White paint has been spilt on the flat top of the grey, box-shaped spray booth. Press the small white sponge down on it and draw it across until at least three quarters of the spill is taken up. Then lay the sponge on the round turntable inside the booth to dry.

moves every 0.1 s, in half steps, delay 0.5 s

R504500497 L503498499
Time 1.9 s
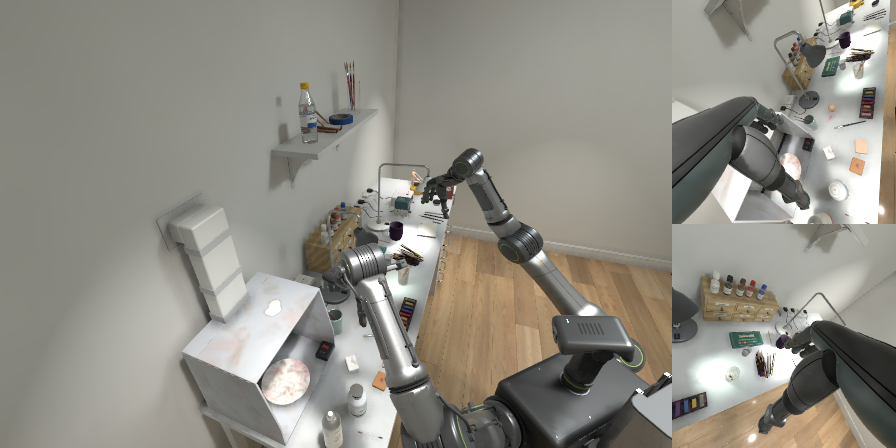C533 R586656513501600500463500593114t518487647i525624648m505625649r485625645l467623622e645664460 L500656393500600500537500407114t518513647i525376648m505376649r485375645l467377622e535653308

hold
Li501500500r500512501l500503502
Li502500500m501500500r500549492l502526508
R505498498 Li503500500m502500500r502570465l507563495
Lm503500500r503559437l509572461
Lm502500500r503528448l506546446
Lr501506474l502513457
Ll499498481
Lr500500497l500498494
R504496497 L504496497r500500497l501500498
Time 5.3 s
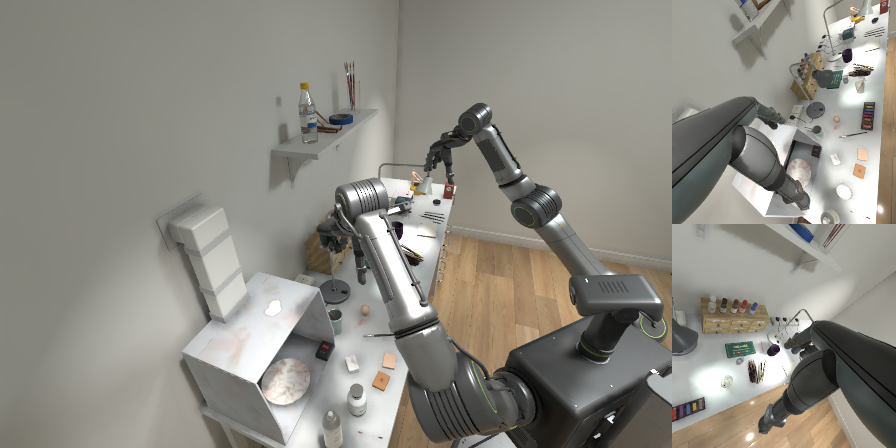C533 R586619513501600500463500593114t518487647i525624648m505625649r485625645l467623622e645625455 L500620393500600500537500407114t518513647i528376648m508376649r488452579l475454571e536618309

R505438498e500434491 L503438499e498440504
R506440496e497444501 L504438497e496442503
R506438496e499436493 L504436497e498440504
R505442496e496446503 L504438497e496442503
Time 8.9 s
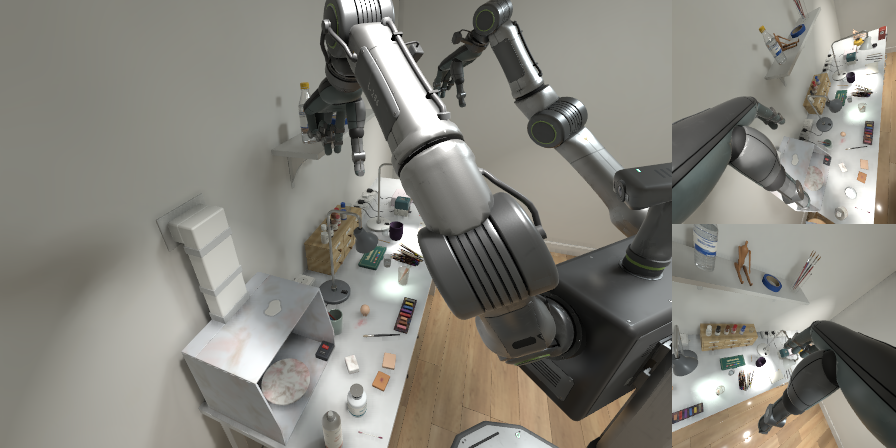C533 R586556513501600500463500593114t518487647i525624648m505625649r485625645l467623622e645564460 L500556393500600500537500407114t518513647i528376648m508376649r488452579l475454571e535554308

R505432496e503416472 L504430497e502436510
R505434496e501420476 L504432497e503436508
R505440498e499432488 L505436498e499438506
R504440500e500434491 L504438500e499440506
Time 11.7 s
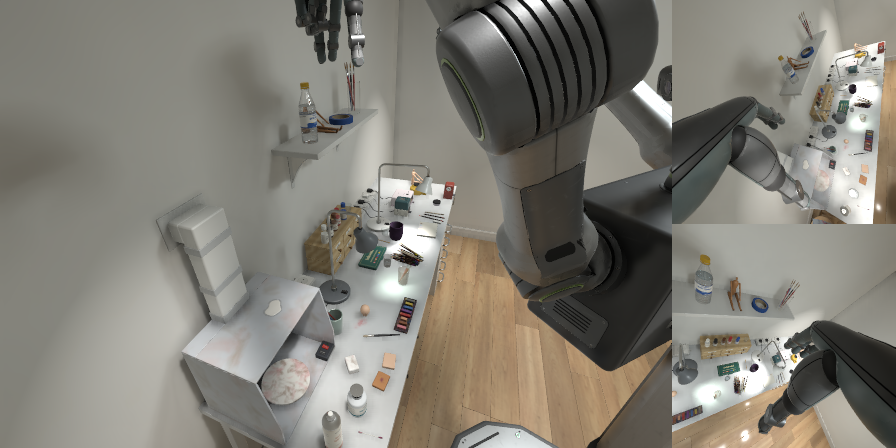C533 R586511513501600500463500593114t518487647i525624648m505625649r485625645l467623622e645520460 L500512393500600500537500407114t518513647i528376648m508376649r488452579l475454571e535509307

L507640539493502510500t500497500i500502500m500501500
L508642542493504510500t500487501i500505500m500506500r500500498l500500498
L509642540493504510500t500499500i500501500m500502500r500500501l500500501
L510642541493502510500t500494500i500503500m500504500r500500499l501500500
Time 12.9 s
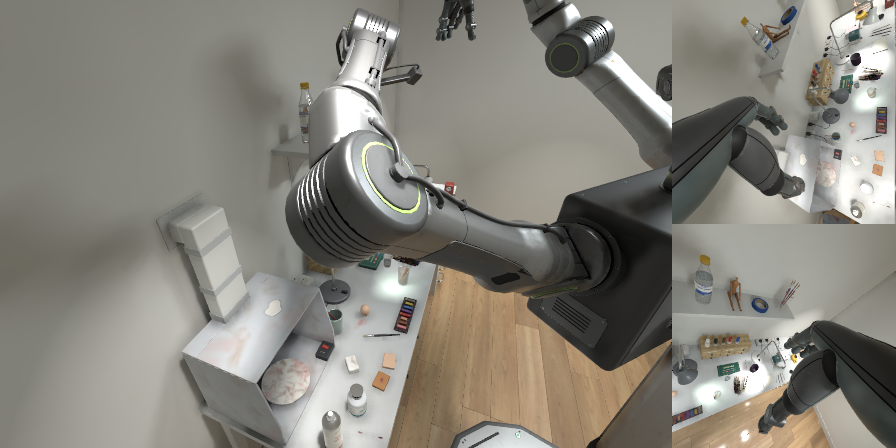C533 R586511513501600500463500593114t518487647i525624648m505625649r485625645l467623622e645520460 L500567408488599488535493407088t518497648i528391649m508391649r488452578l474454571e501539311

L502634519497504510500
L497644519497504510500
L495648518500504509500
L497648514500506509500
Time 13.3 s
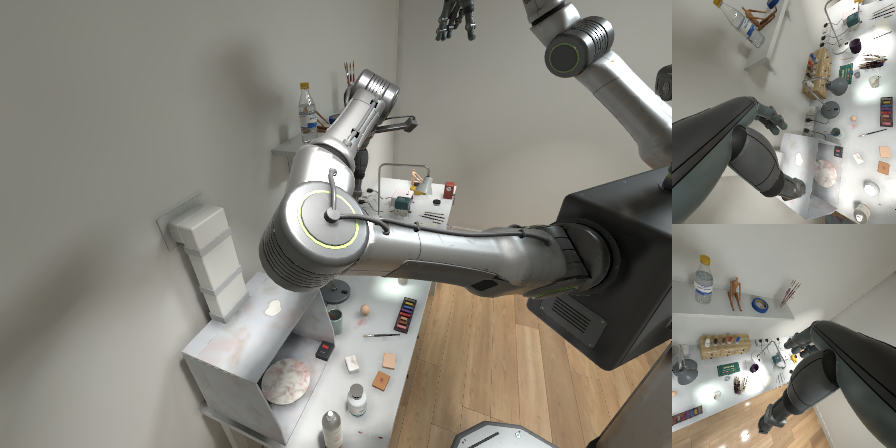C533 R585511513501600500463500593114t518487647i525624648m505625649r485625645l467623622e645520460 L499588414483597485535492407090t518498648i528390649m508391649r488452579l474454571e490554319

L500646509500506509500
L503646504502506510500
L504646502502506510500
L504648500502506510500
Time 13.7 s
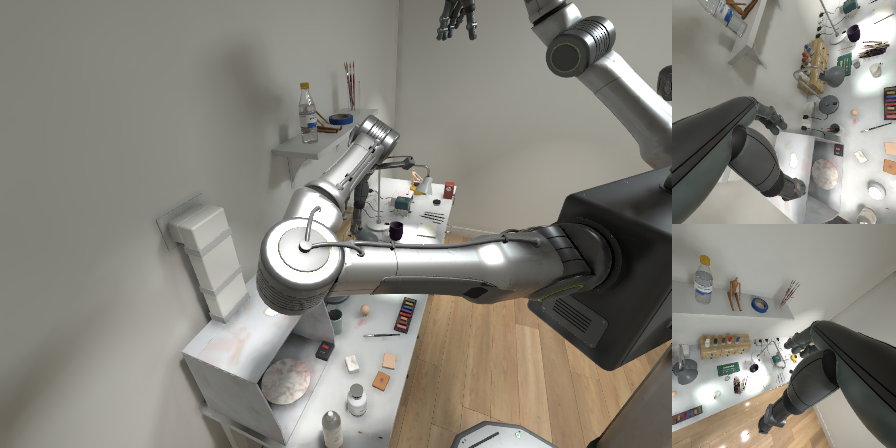C533 R586511513500600500463500593114t518487647i525624648m505625649r485625645l467623622e645520460 L499609417479596483533491406090t518499648i528390649m508391649r488452579l475454571e483572326

L507648499503506508500
L509648496504504509500
L511648492504504509500
L513648488503504511500
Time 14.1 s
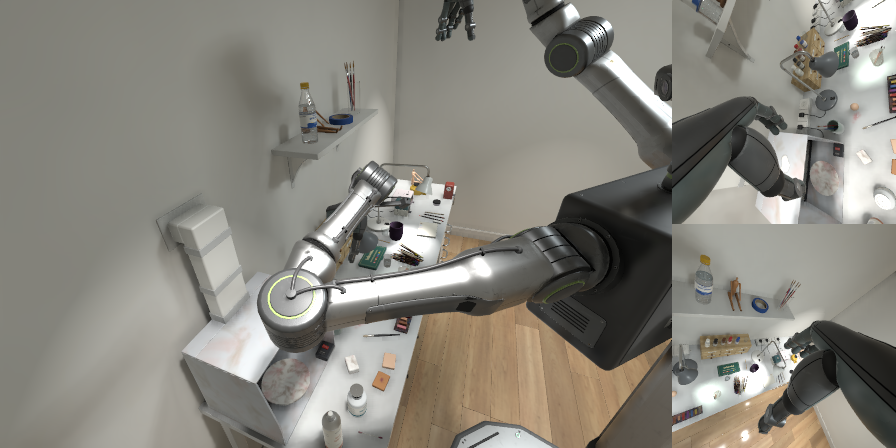C533 R585511513501600500463500593114t518487647i525624648m505625649r485625645l467623622e645520460 L498633420474595484531492405090t518499648i528390649m508391649r488452579l475454571e479598330

L514648487503504511500
L516650486503504513500
L516650486503502513500
L518650487502502514500
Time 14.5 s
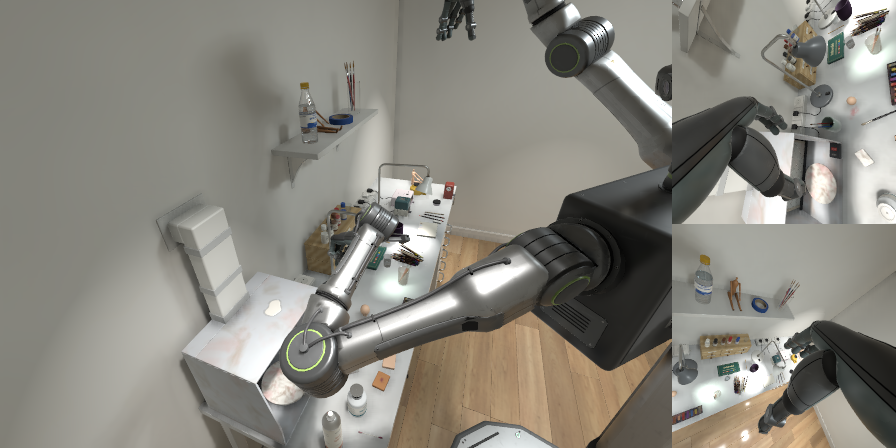C533 R586511513501600500463500593114t518487647i525624648m505625649r485625645l467623622e645520460 L498656421470594487528495404090t518499648i528390649m508391649r488452579l475454571e486630329

L518650487503502515500
L517652489503502517500
L516652490502502519500
L515652492503502520500
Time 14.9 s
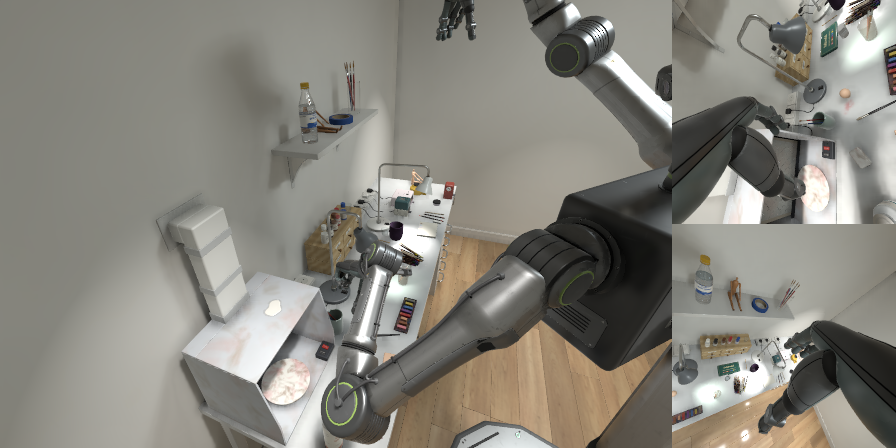C533 R586511513501600500463500593114t518487647i525624648m505625649r485625645l467623622e645520460 L499680419465593489526499404090t518499648i528390649m508391649r488452579l475454571e504659323

L513648496503502520500
L509640500504502518500
L504624502505502516500
L499600502504504513500
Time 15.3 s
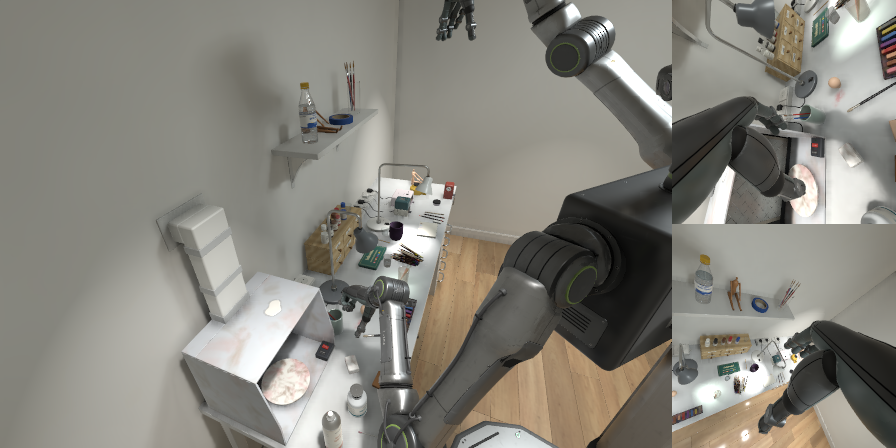C533 R586511513501600500463500593114t518487647i525624648m505625649r485625645l467623622e645520460 L501703418459591491526502403091t518499648i528390649m508391649r488452579l475454571e531681317

L497570501
L499540502501502507500
L500518500
hold
